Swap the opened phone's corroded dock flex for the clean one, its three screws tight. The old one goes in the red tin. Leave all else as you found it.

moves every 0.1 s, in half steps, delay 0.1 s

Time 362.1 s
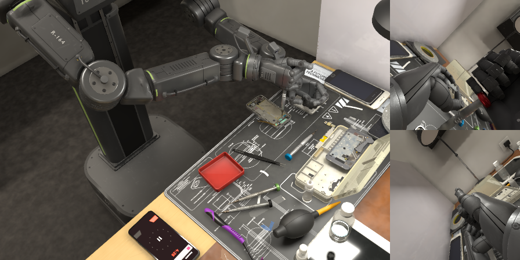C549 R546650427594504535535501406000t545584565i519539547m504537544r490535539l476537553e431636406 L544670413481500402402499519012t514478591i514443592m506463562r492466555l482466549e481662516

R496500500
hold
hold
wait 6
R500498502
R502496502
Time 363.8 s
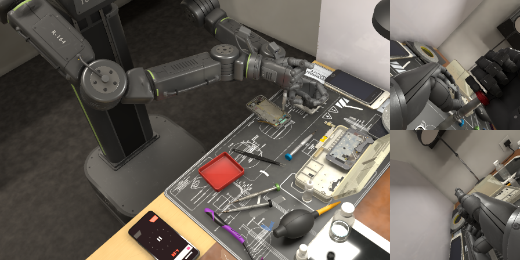C549 R547650428594504535535501406000t545584565i519539547m504537544r490535539l476537553e431636406 L544670413481500402402499519012t514478591i514443592m506463562r492466555l482466549e481662516

hold
hold
hold
R498500500
hold
R498502500
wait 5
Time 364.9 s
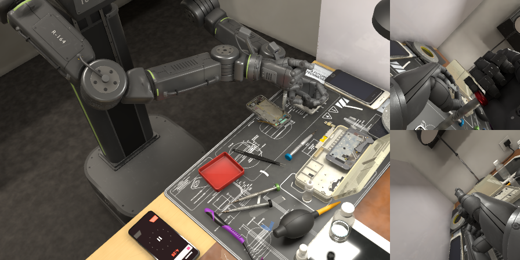C549 R547650428594504535535501406000t545584565i519539547m504537544r490535539l476537553e431636407 L544670413481500402402499519012t514478591i514443592m506463562r492466555l482466549e481662516

hold
L494496503
L491496507
R496498500 L491498509
L495498511
L497498508
L499498508
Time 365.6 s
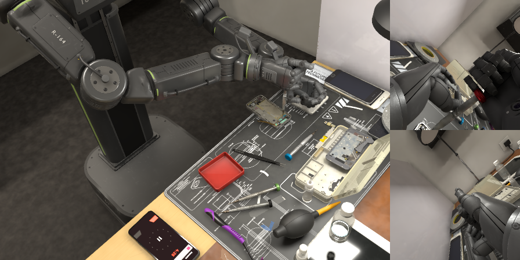C549 R547650428594504535535501406000t545584565i519539547m504537544r490535539l476537553e431636406 L543670414481500402402499519012t514478591i514443592m506463562r492466555l482466549e481662518

L499498508
L499500508
L499500508
R498498500 L499500506
L499498506
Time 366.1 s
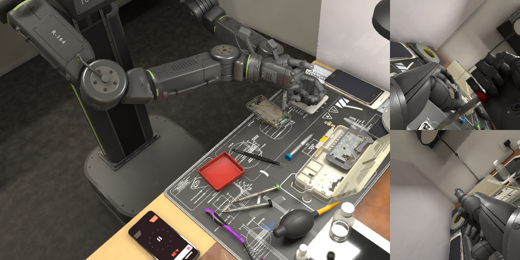C549 R547650428594504535535501406000t545584565i519539547m504537544r490535539l476537553e431636406 L543670416481500402402499519012t514478591i514443592m506463562r492466555l482466549e481662519

L499498506
L503498506
L506498501
L507498493
L504498485
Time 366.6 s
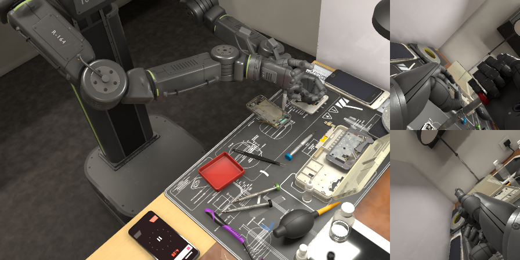C549 R547650428594504535535501406000t545584565i519539547m504537544r490535539l476537553e431636407 L544670417481500402402499519012t514478591i514443592m506463562r492466555l482466549e481662520

L500498480
L496496478
L496498484
hold
hold
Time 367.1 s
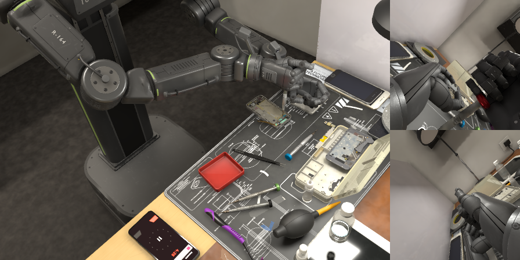C549 R547650428594504535535501406000t545584565i519539547m504537544r490535539l476537553e431636407 L544670413481500402402499519012t514478591i514443592m506463562r492466555l482466549e482661516

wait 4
R498496500
R498494500
R498488500
R496486500
hold
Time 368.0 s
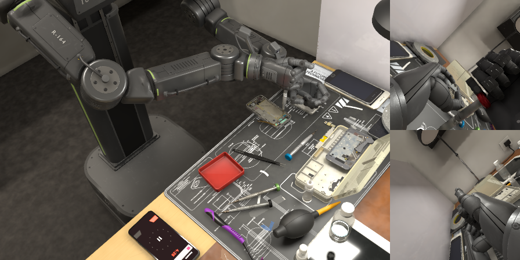C549 R547650428594504535535501406000t545584565i519539547m504537544r490535539l476537553e431636406 L544670413481500402402499519012t514478591i514443592m506463562r492466555l482466549e482661516

hold
hold
hold
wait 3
R503492490502500498500 L503500492
R510488479504500496500 L512502483
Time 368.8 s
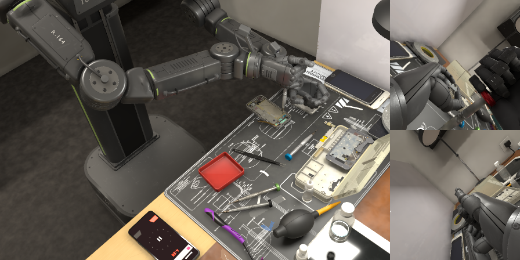C549 R547649428594504535535501406000t545584565i519539547m504537544r490535539l476537553e431635406 L544670413481500402402499519012t514478591i514443592m506463562r492466555l482466549e482661516

R522490467504500496500 L525504473
R532496464 L535506470
R533504470 L535504472
R526510479 L528500477
R515512486 L515498486
